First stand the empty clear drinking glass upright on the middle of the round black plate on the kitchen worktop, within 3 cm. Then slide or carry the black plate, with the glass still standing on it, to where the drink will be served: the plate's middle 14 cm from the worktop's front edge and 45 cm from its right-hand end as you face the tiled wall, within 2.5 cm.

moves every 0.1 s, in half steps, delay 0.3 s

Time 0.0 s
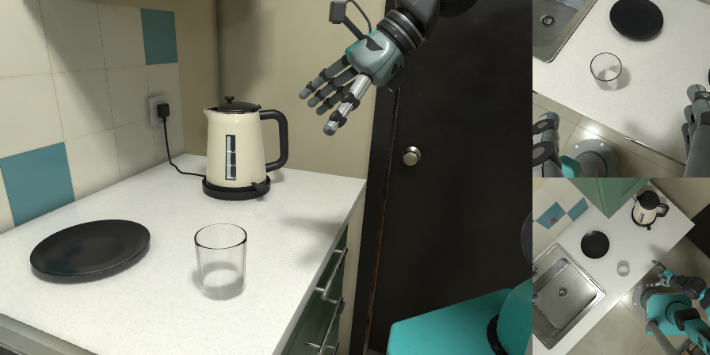C520 R524521382433574504493488599106t500436622i519562623m500562623r481562623

hold
R494506500
R481516499497498503500
R468534498494496504500
R457552495491496505500
R451570493491496507500
R452586491491496507500
R457594489491496507500
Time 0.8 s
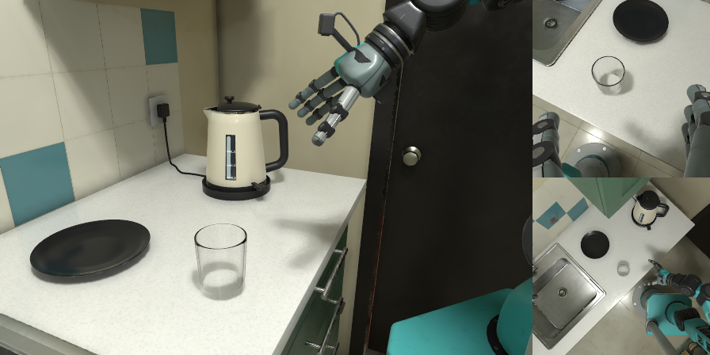C520 R519526382431573500491491599106t500436622i519562623m500562623r481562623

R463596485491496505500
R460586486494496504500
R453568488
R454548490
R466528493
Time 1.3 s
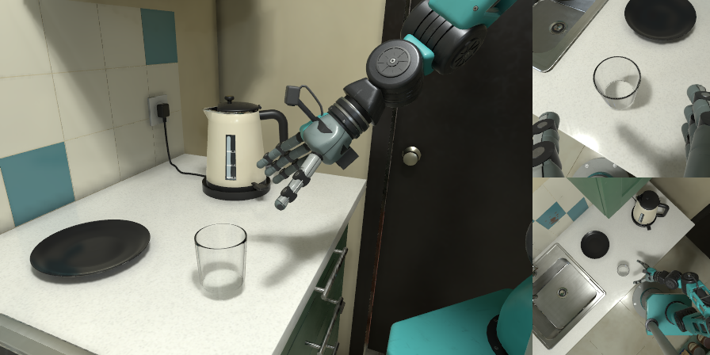C520 R507550379428569491488499599106t500436622i519562623m500562623r481562623

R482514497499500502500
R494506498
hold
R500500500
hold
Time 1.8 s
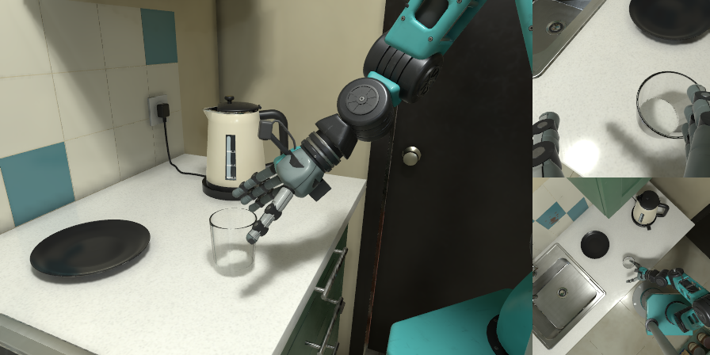C520 R498559377427567490487500599106t500436622i519562623m500562623r481562623

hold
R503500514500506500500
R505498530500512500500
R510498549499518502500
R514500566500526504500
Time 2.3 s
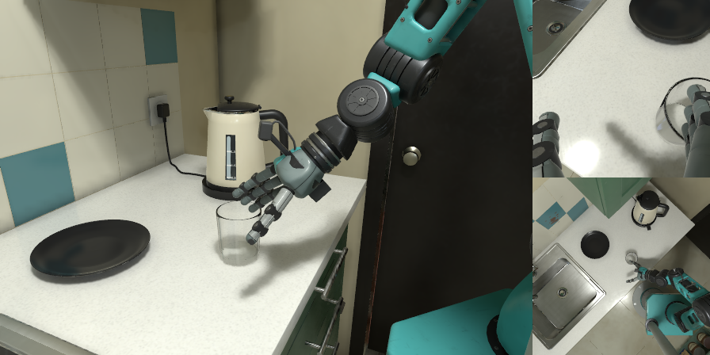C520 R498559377427567491487500599106t500436622i519562623m500562623r481562623

R512506572500530504500
R507514568500528504500t500501500i500499500m500499500r500499500
R492534546501516503500t500502500
R477554521500506500500t500505502i500497501m500497501r500497501
R469558507t500501500i500499500m500499500r500499500
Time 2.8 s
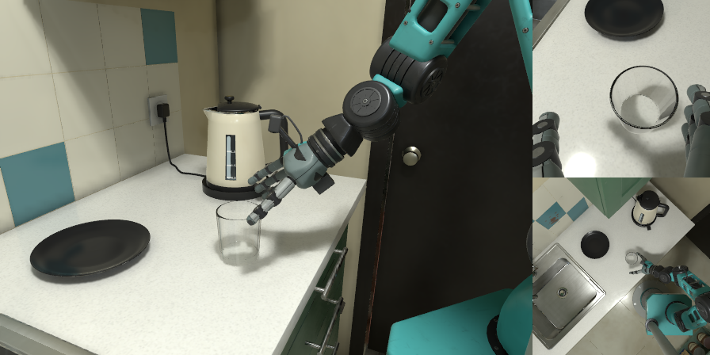C520 R501560395424565508511500599106t500436622i519562623m500562623r481562623

R471548503t500503500i500496500m500496500r500496500
R477536504t500503499
R484526502t500503499i500496499m500496499r500496499
R491514501t500502500i500501500m500501500r500501500
Rt500507502i500497501m500497501r500497501
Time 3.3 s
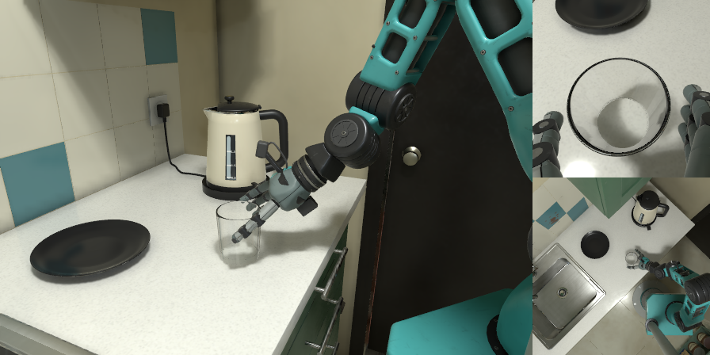C520 R494573398425565510513500599102t500441623i519558624m500558624r481558624

Rt500499500i500499500m500499500r500499500
Rt500501500i500499500m500499500r500499500
Rt500498499i500501499m500501499r500501499
Rt500502499i500498499m500498499r500498499
Rt500506499i500494499m500494499r500494499
Rt500509499i500491500m500491500r500491500
Rt500510499i500490500m500490500r500490500
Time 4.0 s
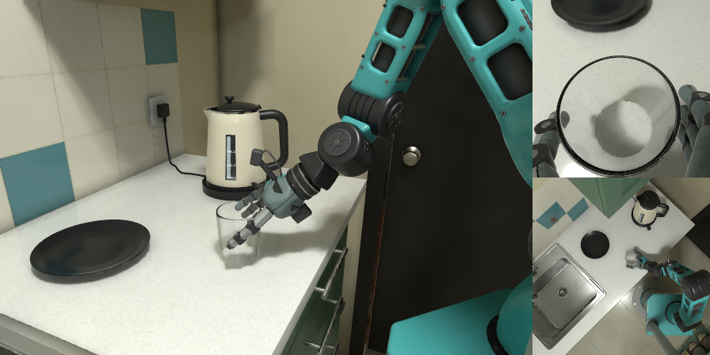C520 R493575398425565510513500599097t500444623i519556623m500556623r481556623

Rt500508500i500489500m500489500r500489500
Rt500506500i500488500m500488500r500488500
Rt500506500i500495500m500495500r500495500
Rt500494500i500499500m500501500r500495500
Rt500501500i500498500m500498500r500498500
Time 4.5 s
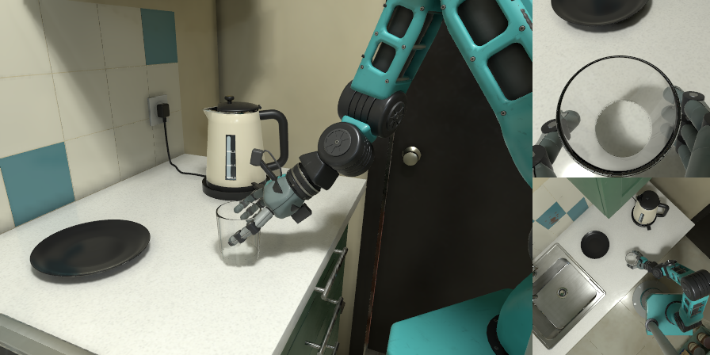C520 R493575398425565510513500599074t500454622i519542623m500543623r481542623

Rt500509501i500494500m500494500r500495500
Rt500518500i500490500m500490500r500491500
R498498499t500518500m500490500r500491500
R491486501t500520499i500487499m500486499r500487499
R480472501
R461456501
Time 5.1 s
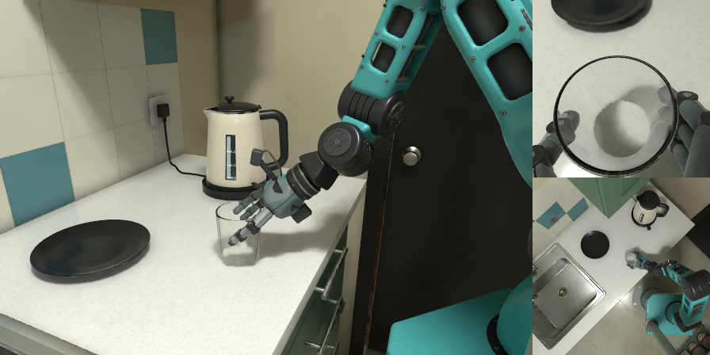C520 R493575398425565510513500599072t500454622i519538623m500540623r481537623

R441448502m500488500
R419456502
R402472501500498500500
R394488500
R392496501
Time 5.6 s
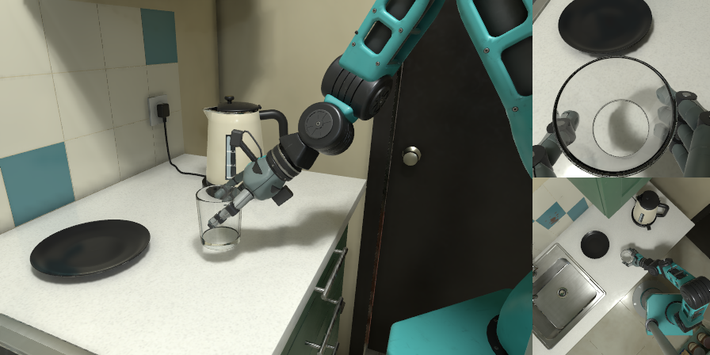C520 R482565398425565510513500599071t500454622i519537623m500540623r481536623

R394498500502500501500
R392500501
R392502501
R396506501499498502500
R408510499
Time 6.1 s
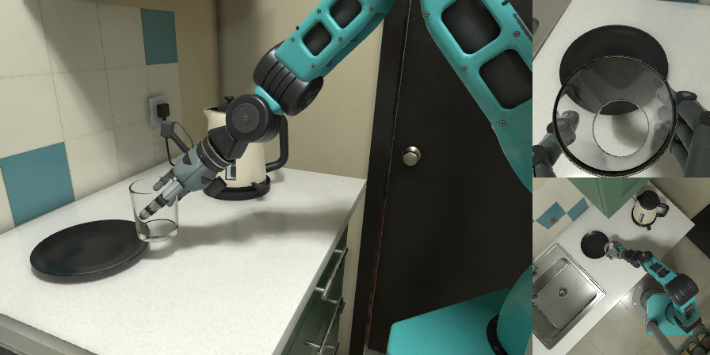C520 R454563399425565509512500599071t500454622i519537623m500539623r481536623

R421518503
R444518501
R467514502
R484506498
hold
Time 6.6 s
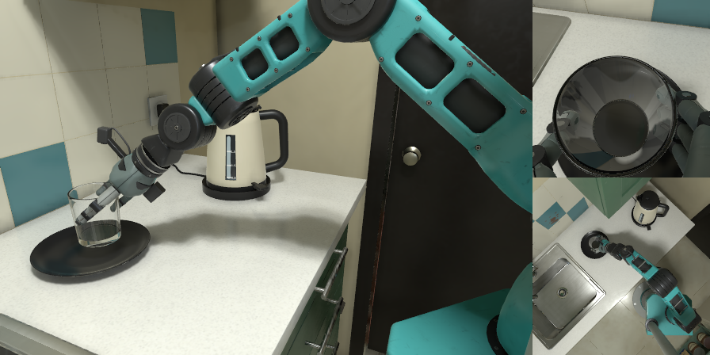C520 R429566399424565508511500599071t500454622i519537623m500539623r481536623

hold
hold
R503510503
R504518506
R504522506
R503518503
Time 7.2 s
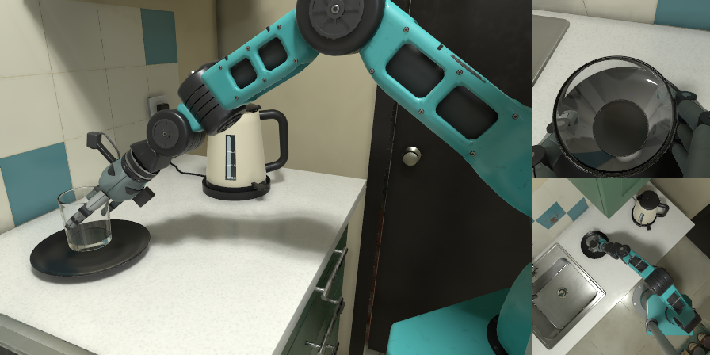C520 R426568399424565508511500599071t500454622i519537623m500539623r481536623

R501516503
R500512500t500516500i500491500m500491500r500492500
R500510500t500505500i500497500m500497500r500497500
R502510501t500499500i500501500m500501500r500501500
R502512501
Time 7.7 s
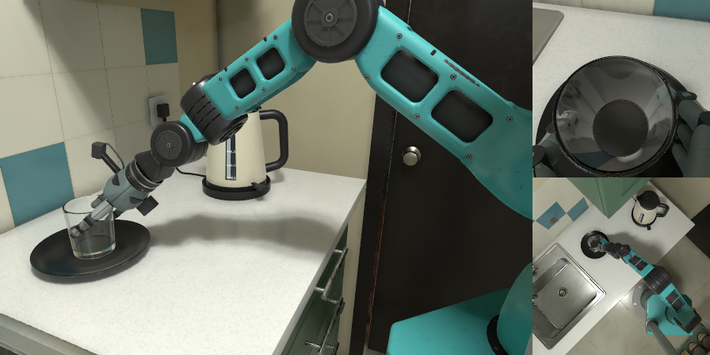C520 R426573400424565508511500599071t500454622i519537623m500539623r481536623

R501512498i500501500m500501500r500501500
Rt500499500i500501500m500501500r500502500
Rt500497500i500503500m500503500r500503500
Rt500495500i500509500m500507500r500509500
Rt500494500i500511500m500510500r500512500
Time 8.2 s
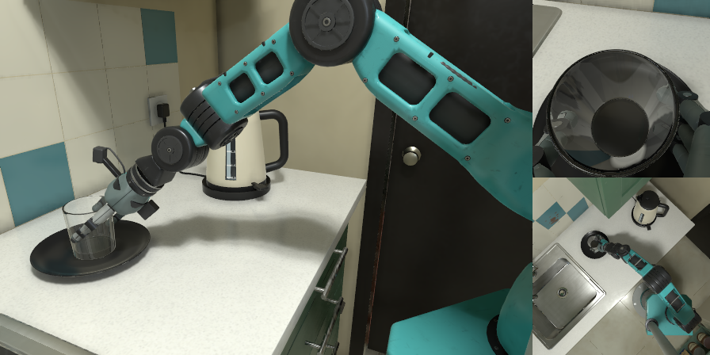C520 R426574400424565508511500599074t500451622i519539623m500541623r481537623

Rt500492500i500513500m500511500r500514500
R502502501503498499500t500491500i500512500m500511500r500513500
R510510497508494501500
R517520494514488503500t500497500
R523528492517486505500t500501500
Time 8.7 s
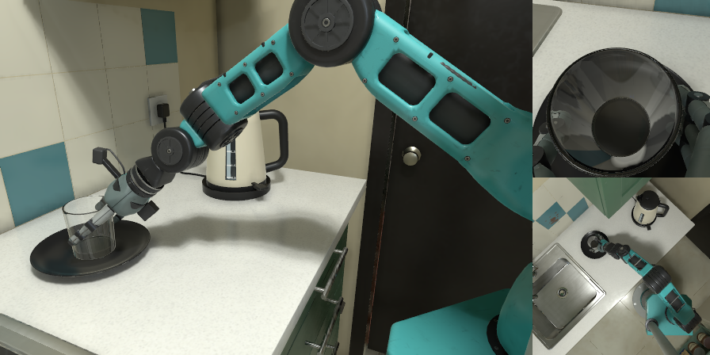C520 R426575400424565508511500599093t500444622i519552623m500552623r481552624

R523532492516486504500t500501500
R517532494510492502500
R509528499
R504522500
R502518501
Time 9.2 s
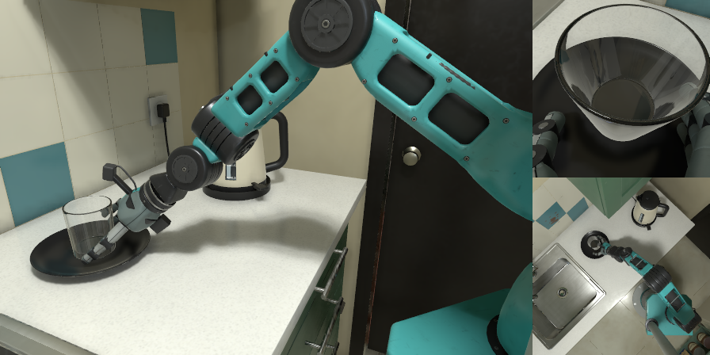C520 R431582398421561508501487599102t500441622i519558623m500558623r481558623

hold
hold
R513514501
R526512504502500496500r500501499
R543510506502500494500
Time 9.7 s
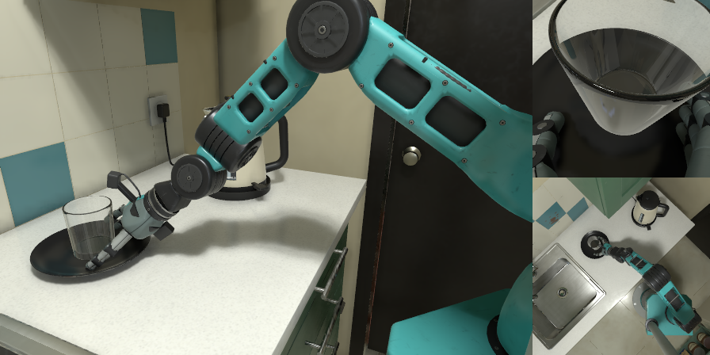C520 R431583398421560508500488599102t500441622i519558623m500558623r481557624

R555510509
R569510511
R578510514502500494500
R581510513
R583510514500500494500r500503499
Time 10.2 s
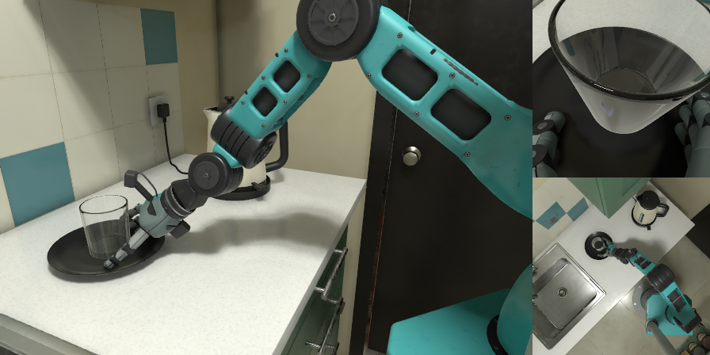C520 R440583400421561508500488599102t500441622i519558623m500558623r481556623

R583510514
R583510514502498494500t500499500
R581510513502498494500r500504499
R583510514500500494500
R583510514500500494500
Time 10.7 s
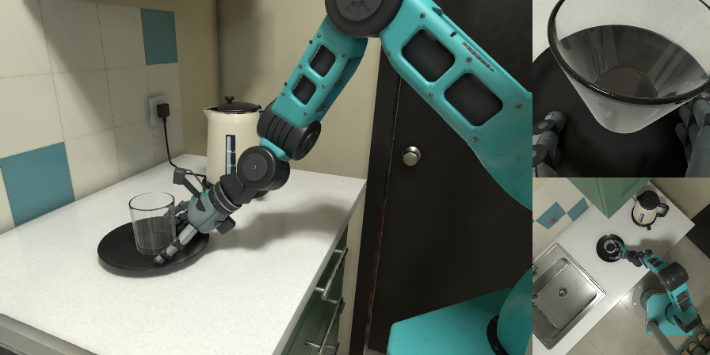C520 R461583403423563508501488599102t500442622i519558623m500558623r481556623

R583510514r500504499
R583508514502498494500r500504499
R583508514t500498500
R581508513502500494500
R577508512502500494500t500497499
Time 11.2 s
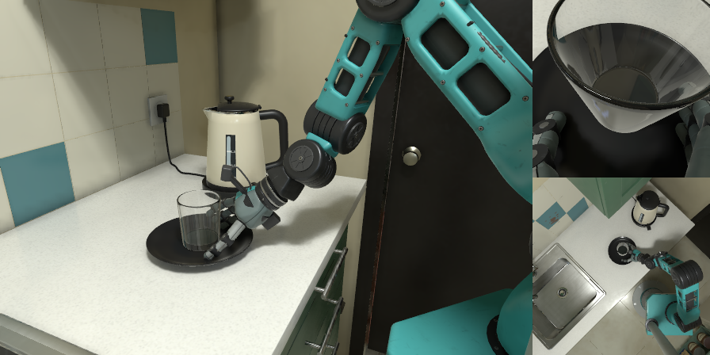C520 R484583407424565508500488599101t500442622i519558623m500558623r481557623

R567508510r500505498
R556508510502498496500
R542508508
R530508506502500496500r500506498
R516508502
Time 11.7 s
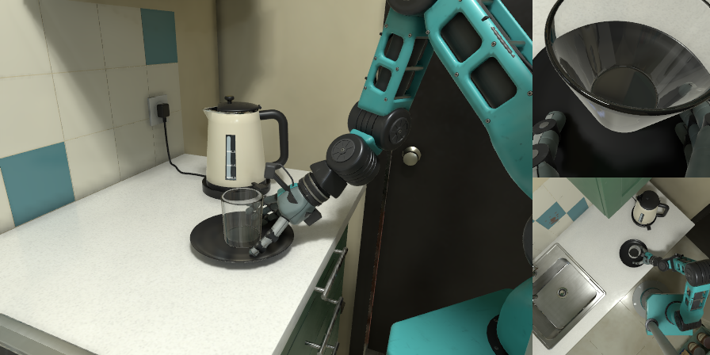C520 R500583409426566508500488599102t500441622i519558623m500558623r481556624

Rt500497499
Rr500507498
Rt500497498
R504506500
R502494501t500496498r500507498
R502478501t500494499i500501500m500501500r500509498
R506458500500500500500t500492499i500505500m500505500r500511497
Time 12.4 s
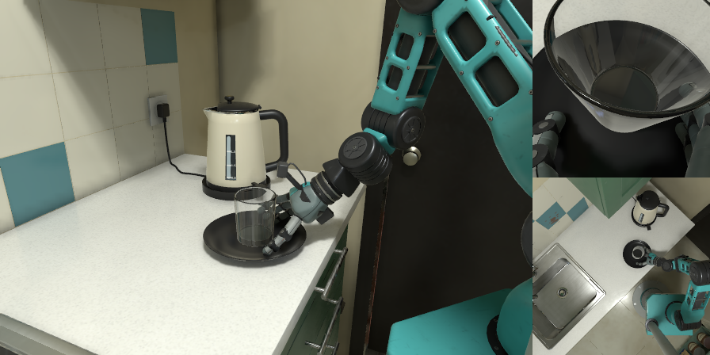C520 R505583410426567508500488599101t500442622i519558623m500558623r481557623

R515442500496502498500t500496501r500503500
R529426497494506500500t500500501r500498502
R543418496491508501500r500495502
R549416496491508501500
R549416496491508501500
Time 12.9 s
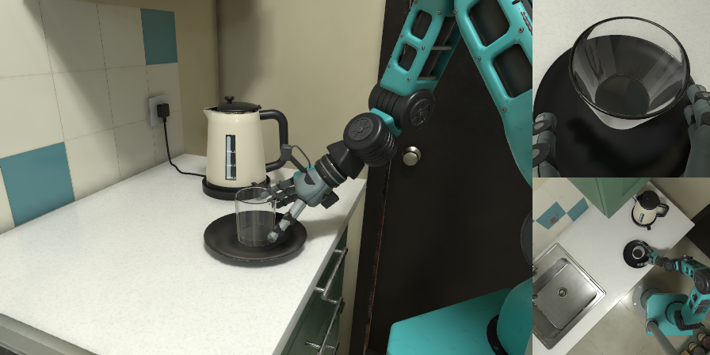C520 R508573410427568508501490599106t500434621i519563623m500563623r481567621

R543426496491508501500
R536438497491508501500
R525456497
R516472498497502501500
R509486499
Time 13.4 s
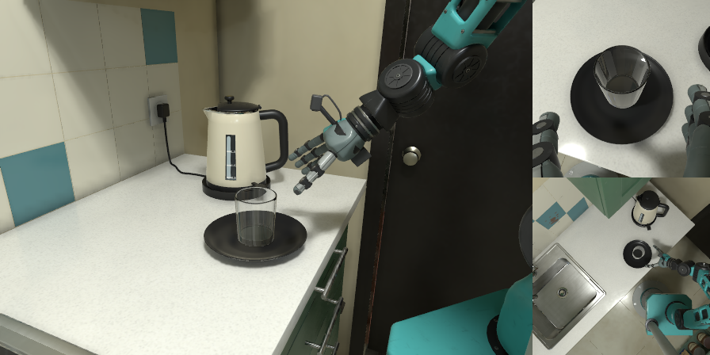C520 R521551409427568508510499600106t500436622i519563623m500563623r481563623

hold
hold
hold
hold
hold
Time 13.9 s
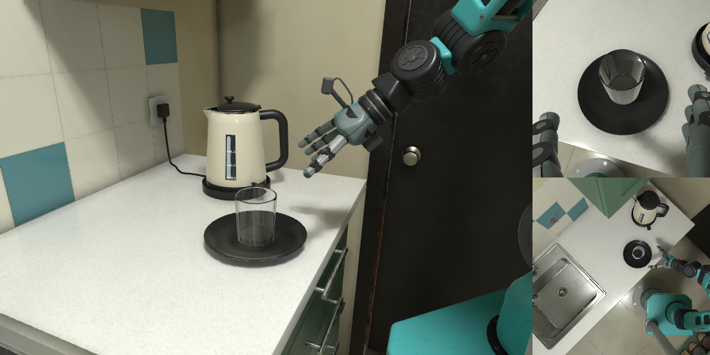C520 R523547408427568508511500599106t500436622i519563623m500563623r481563623

hold
hold
hold
hold
hold
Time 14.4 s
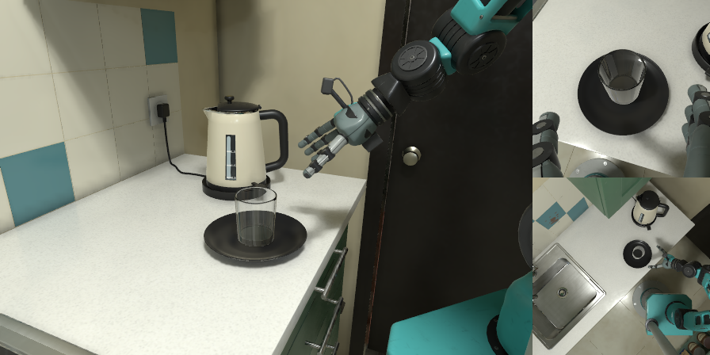C520 R523547408427568508510500599106t500436622i519563623m500563623r481563623

hold
hold
hold
hold
hold
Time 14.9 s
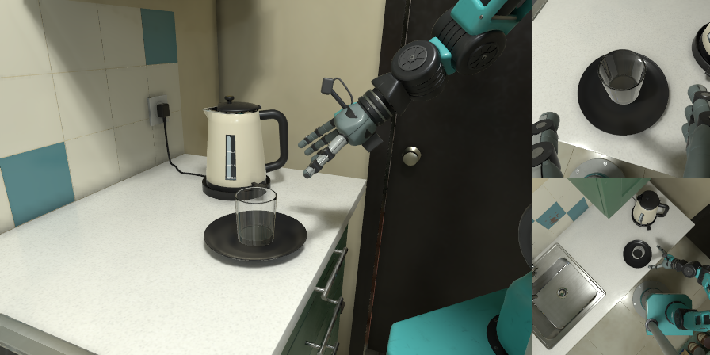C520 R523547408427568508510500599106t500436622i519563623m500563623r481563623

done
